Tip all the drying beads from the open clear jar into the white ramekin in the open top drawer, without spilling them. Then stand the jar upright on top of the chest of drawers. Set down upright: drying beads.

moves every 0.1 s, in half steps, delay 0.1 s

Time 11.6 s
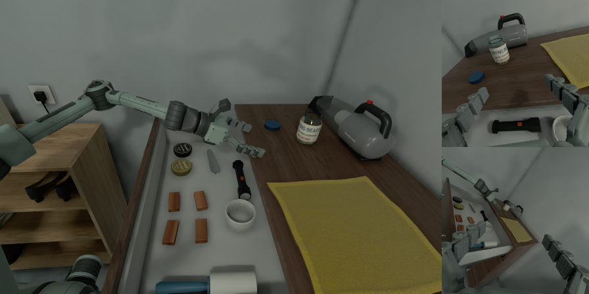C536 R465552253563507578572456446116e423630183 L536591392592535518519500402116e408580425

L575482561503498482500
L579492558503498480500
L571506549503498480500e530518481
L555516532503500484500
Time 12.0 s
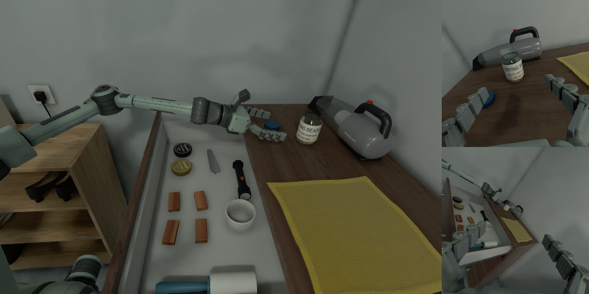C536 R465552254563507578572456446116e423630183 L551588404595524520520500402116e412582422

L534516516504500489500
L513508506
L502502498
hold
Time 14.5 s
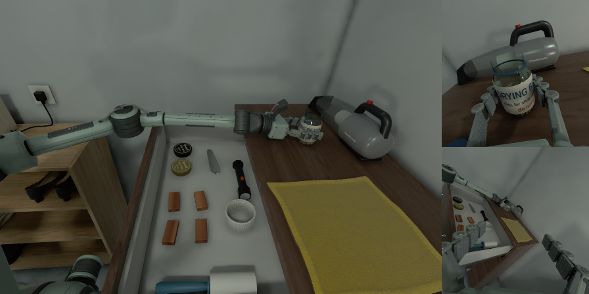C536 R465552253563507578572456446116e423630183 L580595411596518520520500402063e436586398

L500480500
L500468500
L500464500
L500468500
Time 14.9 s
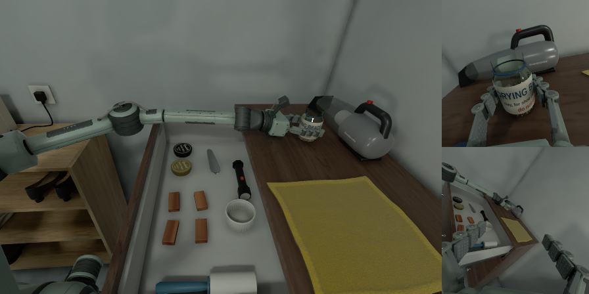C536 R465552254563507578572456446116e423630183 L580590411596518520520500402063e436583396

L500476500
L500488500
L500496500
hold
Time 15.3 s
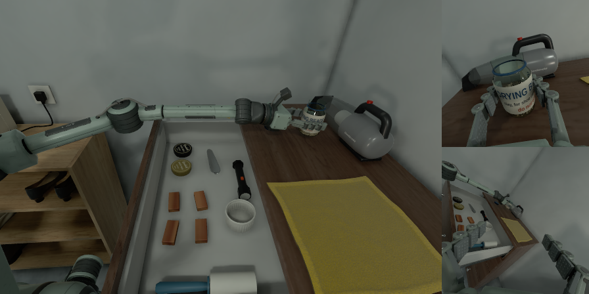C536 R465552254563507578572456446116e423630183 L580586410596518520520500402063e436581396

hold
L485486491500506500500
L469470479502516500500
L449456467504524503500
L434456456505530505500
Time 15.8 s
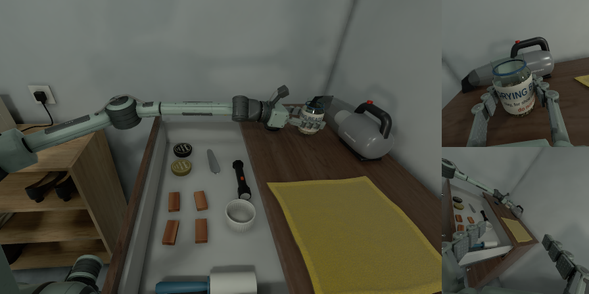C536 R465552254563507578572456446116e423630183 L576582407598518513513501401063e430578405

L423462450507532505500e430468567
L417472449511530508500
L416488447514528511500
L416500447516528513500
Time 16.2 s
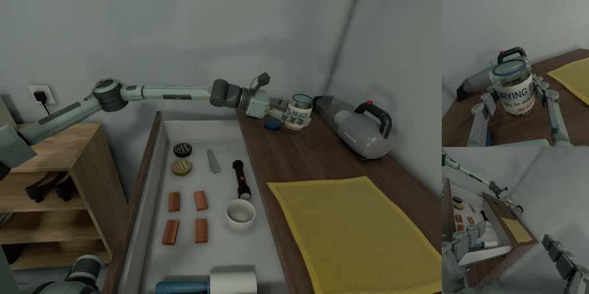C536 R465552253563507578572456446116e423630183 L561575399598521495494507400063e418573415

L415514451518524515500
L417526453519522518500
L421540454521520518500
L424550459523518518500e464496520
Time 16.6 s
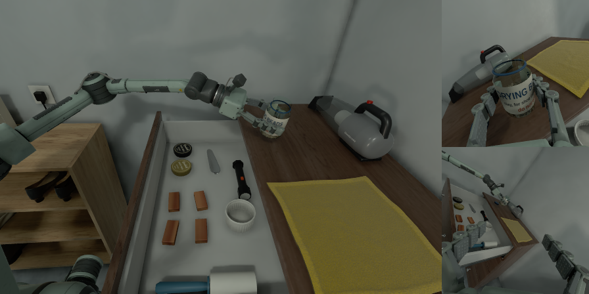C536 R465552253563507578572456446116e423630183 L541578387592535481473520406063e404573425

L429562464525516520500e469494515
L435568467525514522500
L442578470525512522500
L447582475525510520500
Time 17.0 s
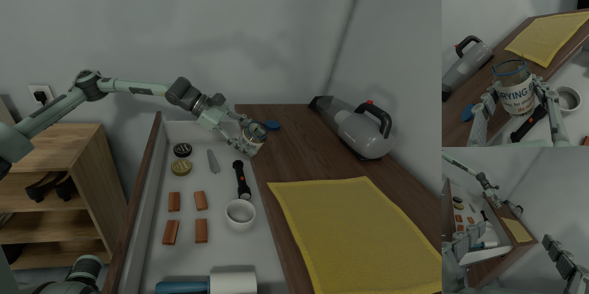C536 R465552254563507578572456446116e423630183 L526592379583551479459532414063e398573428

L455588480525508520500
L460586483523508518500
L470572487518506515500e507500497
L479552492512504512500e507494495
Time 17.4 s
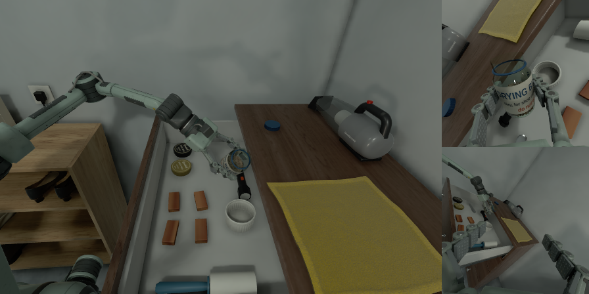C536 R465552253563507578572456446116e423630183 L517609375575564484451539423063e398574429

L490526496507502507500
hold
hold
hold
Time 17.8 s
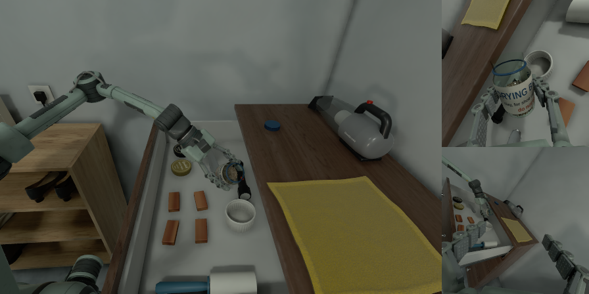C536 R465552254563507578572456446116e423630183 L515616374571569487447541426063e399573428

hold
L498502502510500504500
L497504504519498507500
L497506504525498510500
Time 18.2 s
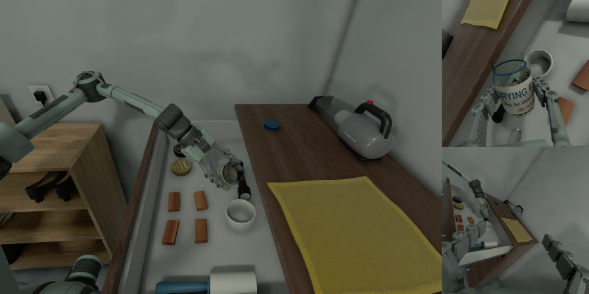C536 R465552254563507578572456446116e423630183 L514616374570571490446543428063e401572427

L497510506531498511500
L497512506534498514500
L499510504534498514500
L500506502534498514500
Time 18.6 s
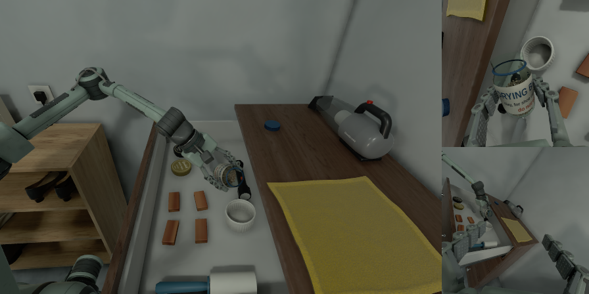C536 R465552254563507578572456446116e423630183 L514619375563577509443554438063e409566420

L500508500534498514500
L500506500534498512500e541468452
L500506498534498512500
L500504498532500514500
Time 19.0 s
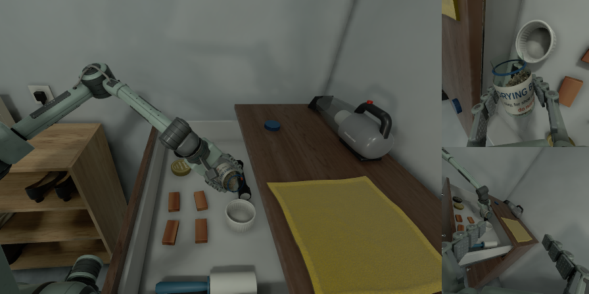C536 R465552254563507578572456446116e423630182 L514620376555578530438562453063e417560410

L501504496530500513500
L501504496529500511500
L503502496525500508500
L503500496521500508500
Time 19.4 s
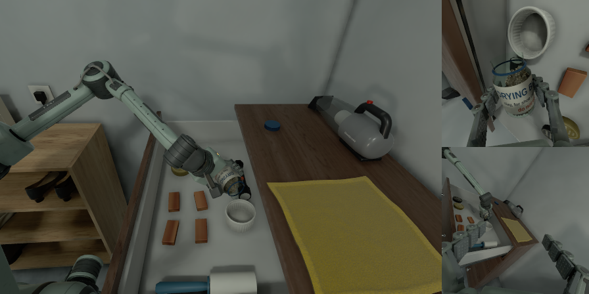C536 R465552253563507578572456446116e423630182 L514621375548574548432565467063e424557401

L501498496519500507500
L501498494519500507500
L501498494519500507500
L501498494519500507500
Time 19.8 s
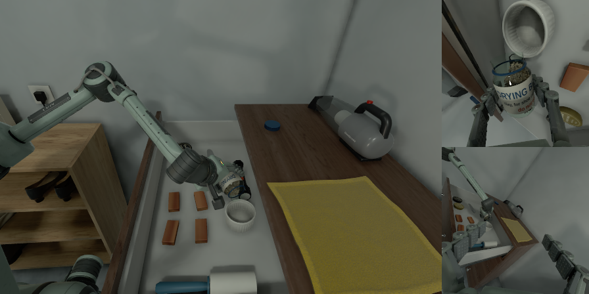C536 R465552253563507578572456446116e423630182 L515621374544568558428565477063e429556394

L501498494517500507500
L499498494517502507500
L499496494519502507500
L501494492519500507500
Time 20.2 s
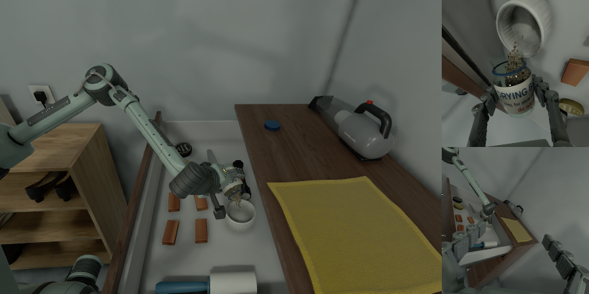C536 R465552254563507578572456446116e423630182 L515621373541562567424564487063e432556387

L501494492519500507500
L501494492519502507500
L501494492519502507500
L502492490519500507500
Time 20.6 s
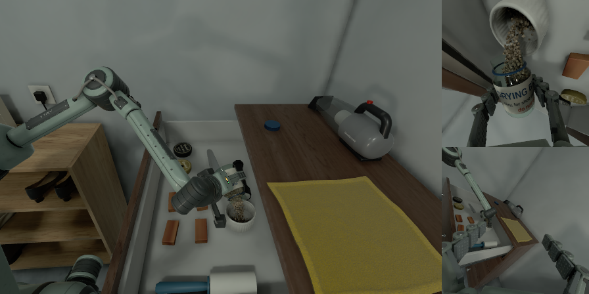C536 R465552254563507578572456446116e423630183 L515620371538555574421561495063e435556381

L502492490521502508500
L500494490523502508500
L502494488523502510500
L502494486523502510500
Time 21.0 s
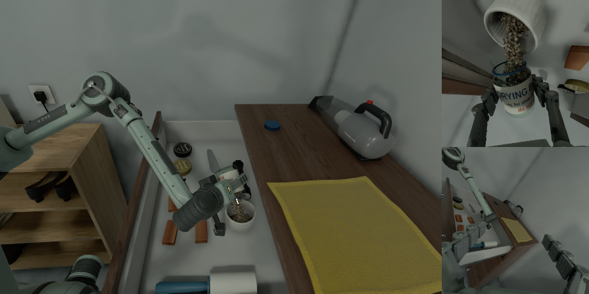C536 R465552254563507578572456446116e423630183 L515618369536543583417555507063e439557371

L502494486523502510500
L504494487523502510500
L504494487523502508500
L502496488517502507500
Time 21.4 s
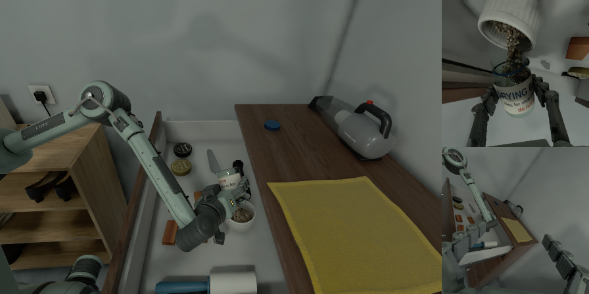C536 R465552253563507578572456446116e423630182 L516617366534531589413546517063e442559363

L501498492513500506500
L501498496
hold
hold
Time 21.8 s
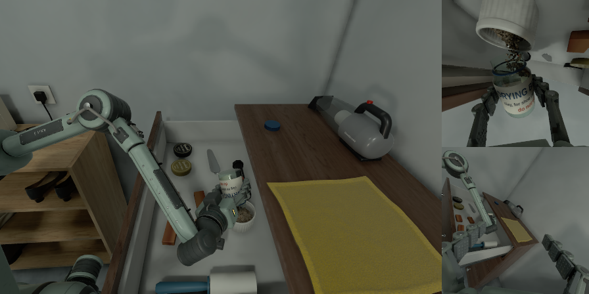C536 R465552253563507578572456446116e423630183 L517616364533524591412542521063e442560360

hold
hold
hold
hold
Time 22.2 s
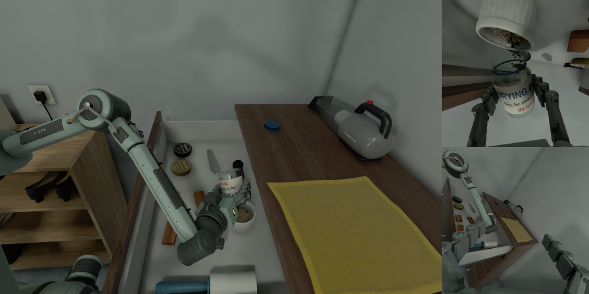C536 R465552253563507578572456446116e423630183 L516616364533525591412542521063e442560360

hold
hold
hold
hold
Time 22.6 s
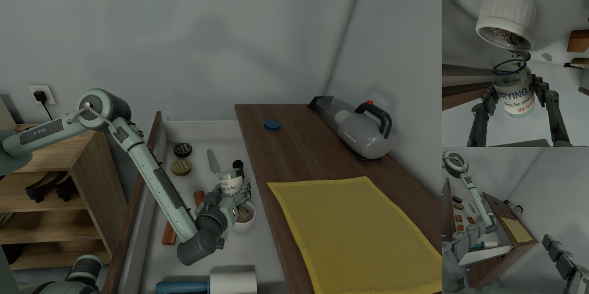C536 R465552253563507578572456446116e423630183 L516616364533525591412542521063e442560360

hold
hold
hold
hold
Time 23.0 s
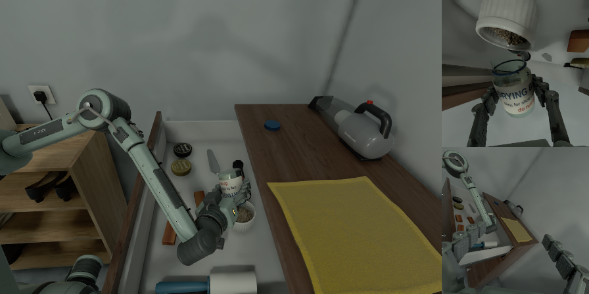C536 R465552253563507578572456446116e423630183 L516616365533525591412542521063e442560360

hold
hold
L492494501492500497500
L484488501485500491500
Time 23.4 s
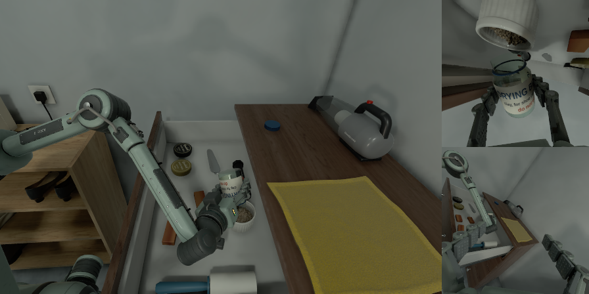C536 R465552253563507578572456446116e423630183 L516616365533525591412542521063e442560360

L477480502476500488500
L477476502470500487500
L479474505466498484500
L485474506466498484500e469470553
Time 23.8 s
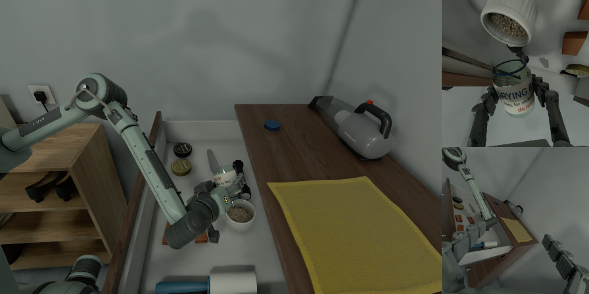C536 R465552253563507578572456446116e423630183 L511612365537539585416554511063e436552372

L492474509468500484500e467474551
L496474510468500484500
L500476510466498484500
L506476511468498484500
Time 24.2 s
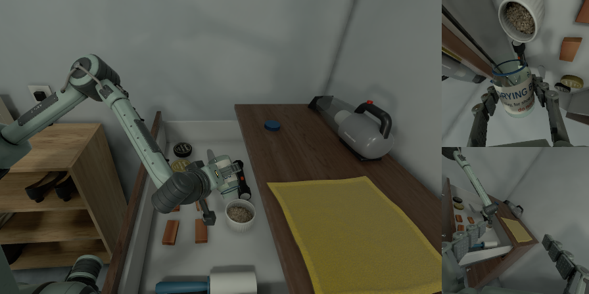C536 R465552253563507578572456446116e423630183 L510606367542554573424565496063e429548384

L512476514468500484500
L516476513469500482500
L518476513469500482500
L522478516469500482500
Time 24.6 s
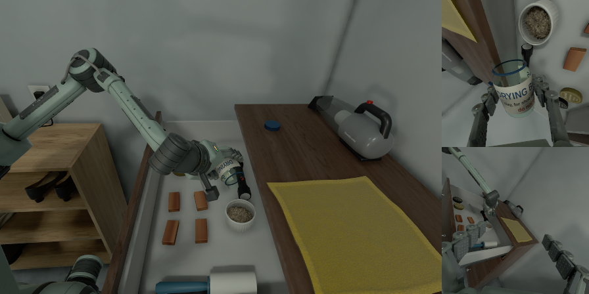C536 R465552253563507578572456446116e423630183 L512601369548564560431570481063e424548392

L526478517467500482500
L528478517469500482500
L530480517468500484500
L531482518469502482500
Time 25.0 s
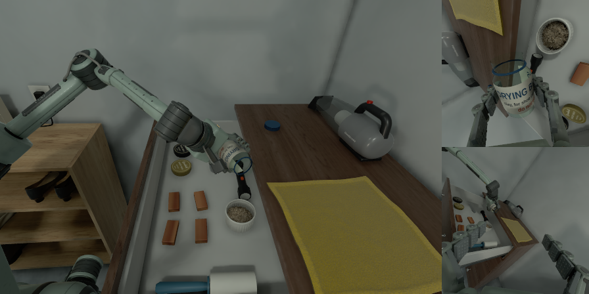C536 R465552253563507578572456446116e423630183 L518596373558570542442571461063e418552404

L535482518469502482500
L535482518469500482500
L535484518469500482500e483518528
L537484519469500482500
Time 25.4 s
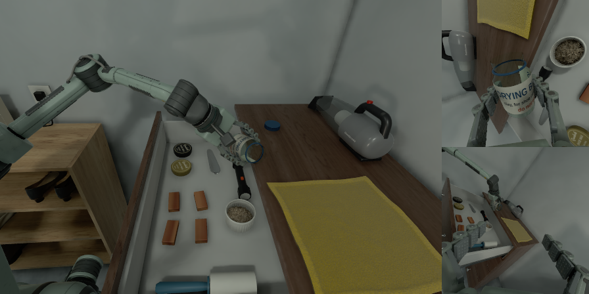C536 R465552253563507578572456446116e423630183 L526592377567570524450566444063e415557411

L537484519467500482500
L537488519467500482500
L537488519469500480500
L537490519469498480500
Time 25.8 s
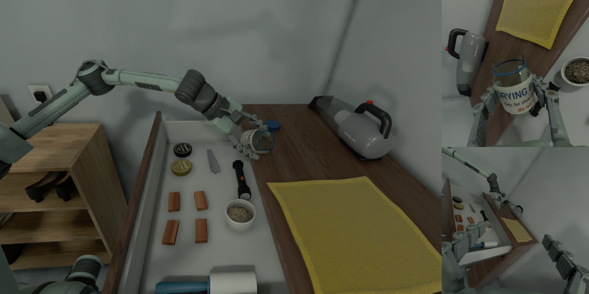C536 R465552253563507578572456446116e423630183 L534589381576565507459556428063e413563416

L535492518469498482500
L533494518469500482500
L531496518469500480500
L531498518469498482500
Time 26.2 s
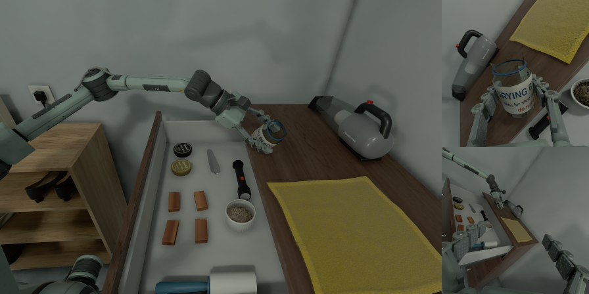C536 R465552253563507578572456446116e423630183 L542587385584554493466542416063e412570419

L530498515469498482500
L526500513469500482500
L522502514467500480500
L520506516467498482500e494530511
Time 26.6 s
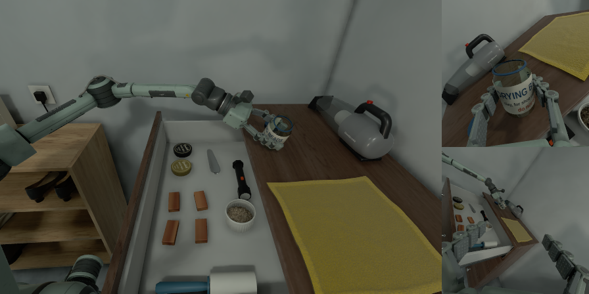C536 R465552253563507578572456446116e423630183 L548587389590539482471524407063e412577422

L516510511469498482500e494526509
L511510508470498483500
L507516507476498488500
L505520505483500491500
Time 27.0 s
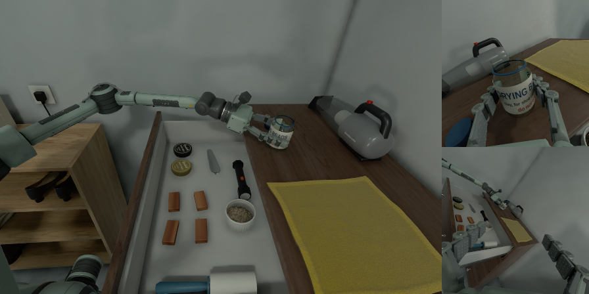C536 R465552253563507578572456446116e423630183 L552589391595522476475505403063e411583423

L502522502491500494500
L500524502
L500516500
L500512500
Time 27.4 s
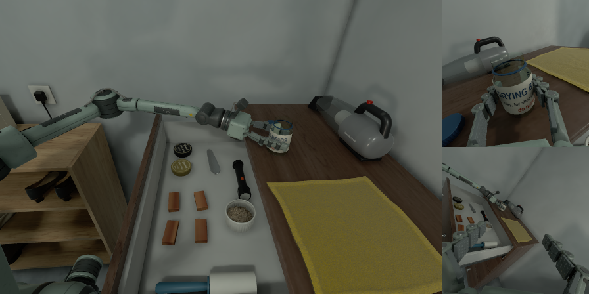C536 R465552253563507578572456446116e423630183 L552594392595517475475500403063e410586424

hold
hold
L500504500500500500535
hold
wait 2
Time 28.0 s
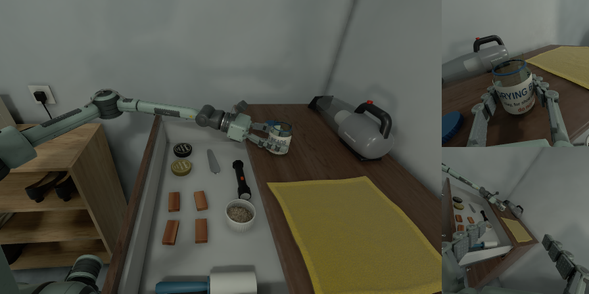C536 R465552253563507578572456446116e423630183 L552594392595517475475500403063e410587424

hold
hold
hold
hold
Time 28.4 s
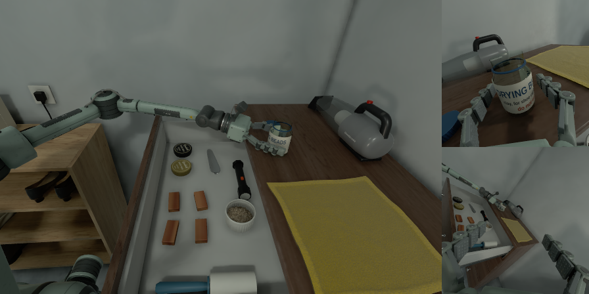C536 R465552253563507578572456446116e423630183 L552595392595517475475500403099e410587424

hold
hold
L491496503500500500505
L479494505
L462488510500500502513
